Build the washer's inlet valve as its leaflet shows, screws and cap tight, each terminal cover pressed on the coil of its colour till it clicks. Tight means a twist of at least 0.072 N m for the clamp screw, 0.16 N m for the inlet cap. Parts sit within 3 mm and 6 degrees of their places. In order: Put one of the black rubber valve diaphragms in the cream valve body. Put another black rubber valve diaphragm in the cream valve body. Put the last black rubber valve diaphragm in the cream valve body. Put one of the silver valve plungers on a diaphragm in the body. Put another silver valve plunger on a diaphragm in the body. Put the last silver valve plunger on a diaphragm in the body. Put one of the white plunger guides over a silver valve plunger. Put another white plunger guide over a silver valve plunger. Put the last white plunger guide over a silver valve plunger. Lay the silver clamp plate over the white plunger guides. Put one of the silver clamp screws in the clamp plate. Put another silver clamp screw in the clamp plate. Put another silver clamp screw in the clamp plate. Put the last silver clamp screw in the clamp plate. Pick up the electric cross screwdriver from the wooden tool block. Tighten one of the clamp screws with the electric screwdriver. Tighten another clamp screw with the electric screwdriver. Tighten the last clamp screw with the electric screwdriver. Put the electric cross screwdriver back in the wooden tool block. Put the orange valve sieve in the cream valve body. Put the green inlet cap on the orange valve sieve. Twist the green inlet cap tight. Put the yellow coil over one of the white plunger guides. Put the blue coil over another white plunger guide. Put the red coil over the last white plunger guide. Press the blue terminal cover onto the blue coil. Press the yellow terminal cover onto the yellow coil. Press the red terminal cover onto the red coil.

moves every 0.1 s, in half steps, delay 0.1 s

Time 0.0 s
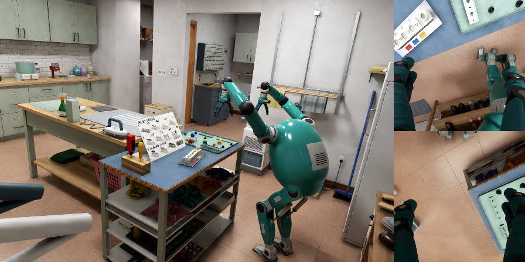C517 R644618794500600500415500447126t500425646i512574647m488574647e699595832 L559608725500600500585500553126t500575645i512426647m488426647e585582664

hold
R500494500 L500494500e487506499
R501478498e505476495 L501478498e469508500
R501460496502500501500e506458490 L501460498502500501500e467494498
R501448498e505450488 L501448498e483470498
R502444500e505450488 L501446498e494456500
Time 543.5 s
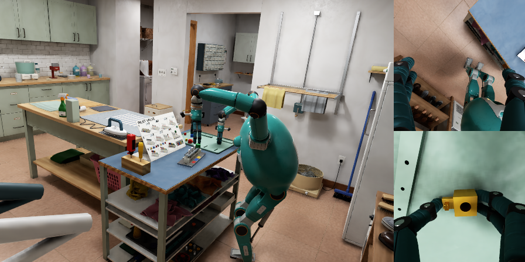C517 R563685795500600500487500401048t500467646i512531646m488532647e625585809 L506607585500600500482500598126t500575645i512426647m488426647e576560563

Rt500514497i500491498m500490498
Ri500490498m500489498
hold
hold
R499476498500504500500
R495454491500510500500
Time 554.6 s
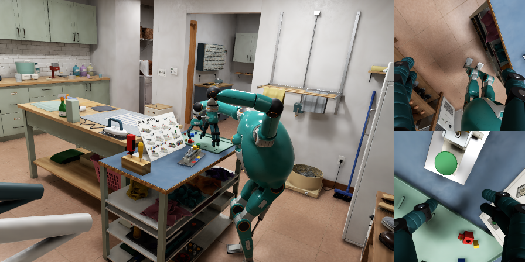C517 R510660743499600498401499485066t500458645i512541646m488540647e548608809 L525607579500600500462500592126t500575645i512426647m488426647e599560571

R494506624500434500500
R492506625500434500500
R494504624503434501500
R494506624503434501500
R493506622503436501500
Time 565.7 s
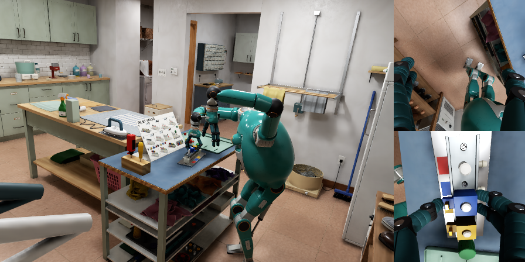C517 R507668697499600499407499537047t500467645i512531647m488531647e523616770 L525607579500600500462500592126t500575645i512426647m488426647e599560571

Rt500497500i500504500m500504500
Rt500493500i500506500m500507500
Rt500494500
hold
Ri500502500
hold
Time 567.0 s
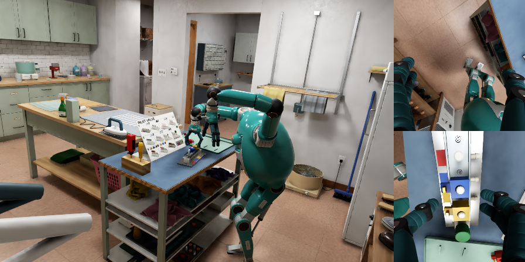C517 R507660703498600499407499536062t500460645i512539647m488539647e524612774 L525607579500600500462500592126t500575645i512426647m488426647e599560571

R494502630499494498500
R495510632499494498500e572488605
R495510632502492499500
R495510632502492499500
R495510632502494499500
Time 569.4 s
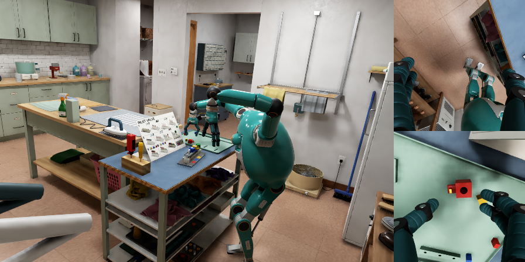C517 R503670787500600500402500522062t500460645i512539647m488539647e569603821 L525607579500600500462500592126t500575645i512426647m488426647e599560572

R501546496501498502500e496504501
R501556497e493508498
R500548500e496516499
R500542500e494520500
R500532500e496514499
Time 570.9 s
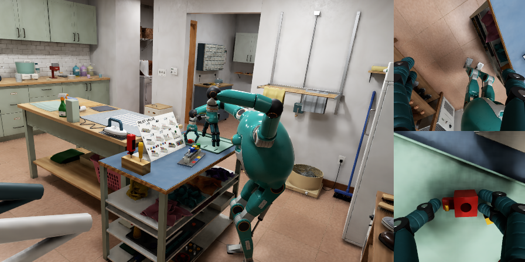C517 R503685787499600500402500521055t500464645i512536647m488535647e567608821 L525607579500600500462500592126t500575645i512426647m488426647e599560571

Rt500505500i500495500m500495500
Rt500501500i500495500m500495500
Rt500502499i500498499m500498499
Rt500508499i500495499m500495499
Rt500514497i500492498m500492498
Rt500514497i500491498m500490498
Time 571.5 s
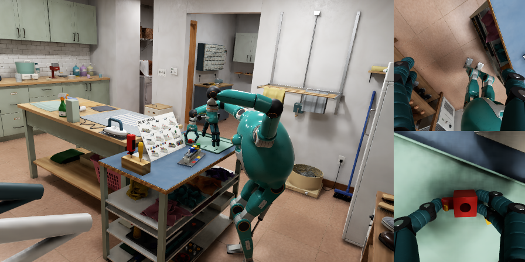C517 R503685787500600500402500521046t500468645i512531647m488531647e567608821 L525607579500600500462500592126t500575645i512426647m488426647e599560571

Rt500514497i500489498m500489498
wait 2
R501474496
R499448485
R499444452500502500500
R499454414500504500500
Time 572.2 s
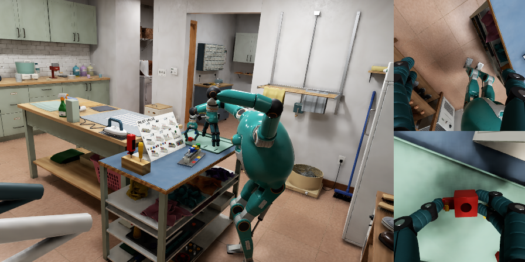C517 R503678784499600500402499521045t500469645i512531647m488531647e568606821 L525607579500600500462500592126t500575645i512426647m488426647e599560571

R497462387500504500500e445508472
R498466377500506500500
R498470372499506498500
R500474372499506498500
R497470373500506500500
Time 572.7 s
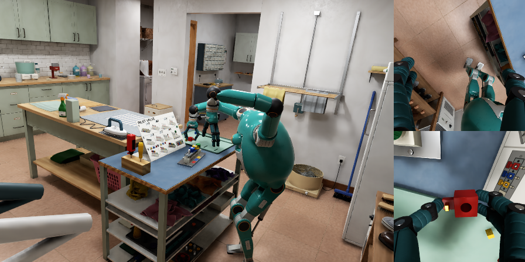C517 R503669753500600500403500526045t500469645i512531647m488531647e553609813 L525607579500600500462500592126t500575645i512426647m488426647e599560572

R498470372500506500500
R499470374500506500500e424502415
R499470374500508500500e430494407
R499470374500508500500e436492401
R498470377498506501500e445492396
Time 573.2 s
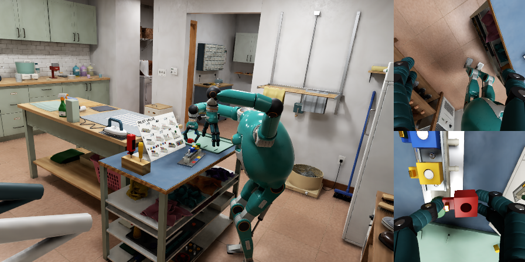C517 R503660719500600500405500532045t500469645i512531647m488531647e532611791 L525607579500600500462500592126t500575645i512426647m488426647e599560572

R498474385498504501500e455490399
R499476395498504501500e467488404
R500484410500504500500e477490415
R499488425
R500510448500502500500
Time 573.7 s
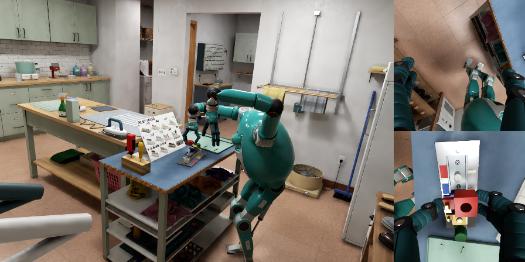C517 R503654691500600500407500536045t500469645i512531647m488531647e521608765 L525607579500600500462500592126t500575645i512426647m488426647e599559572

R498522469498502501500
R500518487
R499506498
hold
hold
R500510500
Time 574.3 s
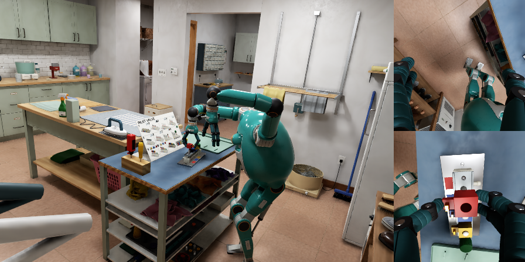C517 R503657685500600499407500537045t500469645i512531647m488531647e520610757 L525607579500600500462500592126t500575645i512426647m488426647e599560572

R500516500499498503500
R500512500
R500504500
hold
hold
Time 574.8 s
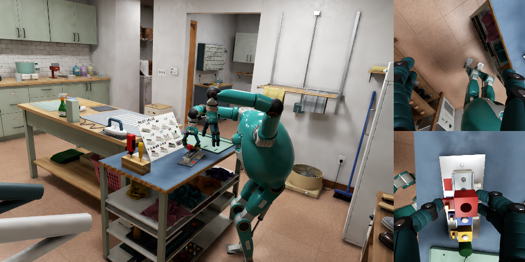C517 R503660685499600499407499536045t500469645i512531647m488531647e520611758 L525607579500600500462500592126t500575645i512426647m488426647e599560571

hold
R500504500
R500508500500502500500
R502510499
R502510499
R500512500501500502500
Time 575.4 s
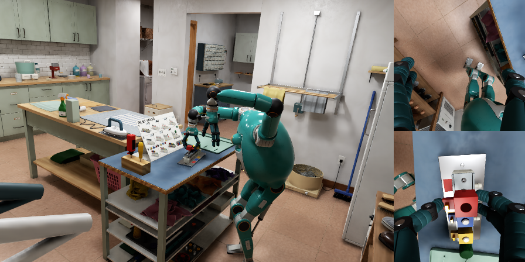C517 R503661685499600499407499537045t500469645i512531647m488531647e520612758 L525607579500600500462500592126t500575645i512426647m488426647e599560571

R500512500
R500510500
R500508500
R500510500
R500510500
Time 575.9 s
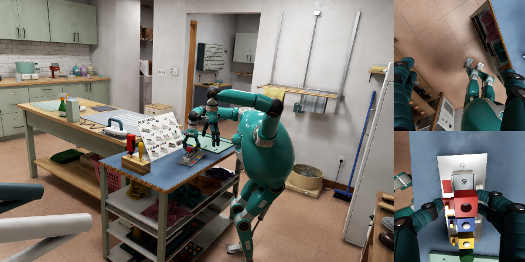C517 R503664685498600499407499537045t500469645i512531647m488531647e520614758 L525607579500600500462500592126t500575645i512426647m488426647e599560571

R500510500
R500512500
R500512500
R500510500
R500510500
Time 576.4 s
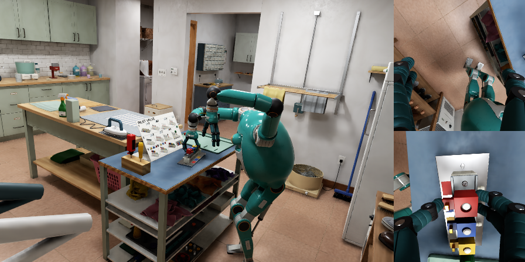C517 R503667685498600499407499537045t500469645i512531647m488531647e520615758 L525607579500600500462500592126t500575645i512426647m488426647e599560571

R500510500
R500506500
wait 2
Rt500507498i500495499m500494499
Rt500499500i500499500m500499500
Rt500498500i500501500m500502500
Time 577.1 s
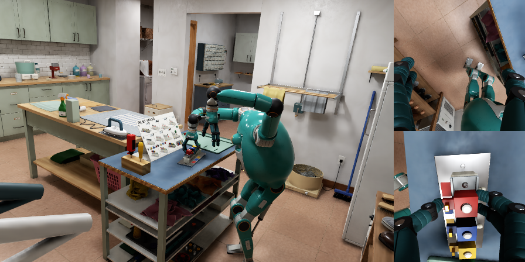C517 R503669685498600499407499537045t500468645i512531647m488531647e520616758 L525607579500600500462500592126t500575645i512426647m488426647e599560571

Rt500498500i500503500m500503500
Rt500497500i500504500m500504500
Rt500493500i500507500m500507500
Rt500494500
hold
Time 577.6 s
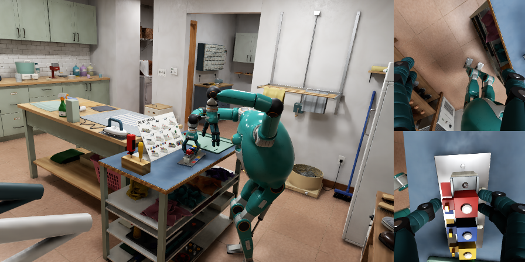C517 R503669685498600499407499537057t500462645i512537647m488537647e520616758 L525607579500600500462500592126t500575645i512426647m488426647e599560571

Ri500501500m500501500
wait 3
R500488500
R500476500
R500466500
R500464500
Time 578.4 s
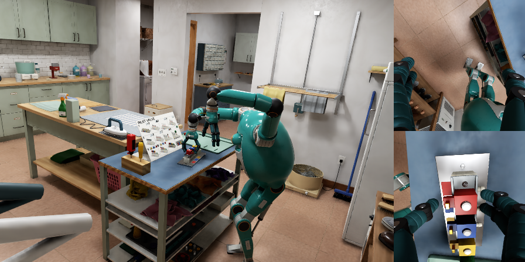C517 R503667685498600499407499537062t500460645i512539647m488539647e520615758 L525607579500600500462500592126t500575645i512426647m488426647e599560571

R500476500
hold
hold
hold
R503490535t500508500i500492500m500492500
R505480572t500512500i500488500m500488500e513484567
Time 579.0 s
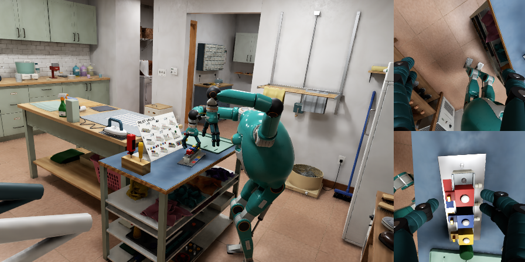C517 R503662685498600499407499537062t500460645i512539647m488539647e520613758 L525607579500600500462500592126t500575645i512426647m488426647e599560571

R506486603499500498500t500512500i500488500m500488500
R509498619501498497500t500502500i500498500m500498500
R510504627t500506499i500495499m500495499
R509504625t500501500i500499500m500499500
R509504625499498498500t500506499i500495499m500495499
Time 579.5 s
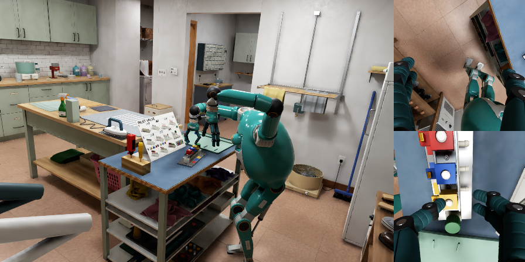C517 R504659712498600499407499536040t500471645i512528647m488528647e528611783 L525607579500600500462500592126t500575645i512426647m488426647e599560571

R508504628t500502500i500497500m500497500
R508502628t500504499i500497499e582478591
R508502628502498499500t500500501i500499501e584472578
R510504627t500503500i500497500m500497500
R510504627500498500500t500499501i500500501m500500501
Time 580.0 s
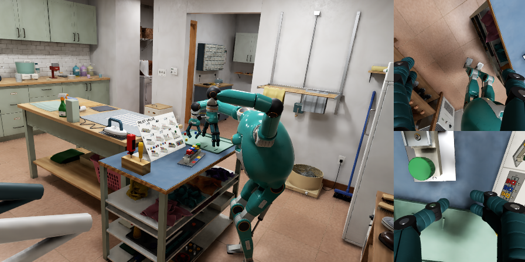C517 R506660746499600499406499535030t500476645i512524646m488524646e548607809 L525607579500600500462500592126t500575645i512426647m488426647e599560571

R510504627m500501500
R508502628500498500500i500501500m500501500
R507504626
R507504626502498499500
R510502627
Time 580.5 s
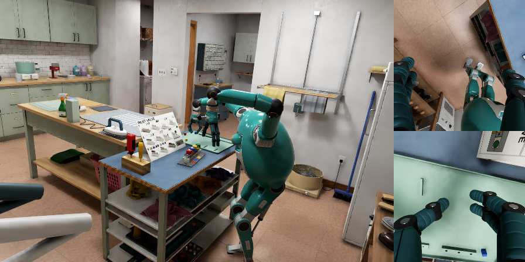C517 R508661780499600499406499533030t500476646i512523647m488524647e572599822 L525607579500600500462500592126t500575645i512426647m488426647e599560571

R510502627502498499500
R510504627
R508504628500498500500
R508502628
R509504623502498499500
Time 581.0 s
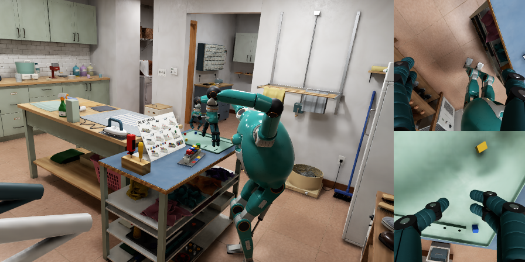C517 R510662815500600499405500531031t500476646i512523647m488524647e584592824 L525607579500600500462500592126t500575645i512426647m488426647e599560571

R510504615
R508504603502498499500
R507510586
R504516570
R502526546
